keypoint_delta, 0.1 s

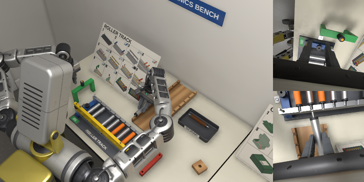R 29 1090 848, -30 94 -16, -76 -13 63, 19. L -322 1040 963, 0 100 0, 70 0 71, 32. Base. Camera 1208, 0 75 66, 100 0 0

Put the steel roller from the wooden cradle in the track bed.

R466491498525498487528502453
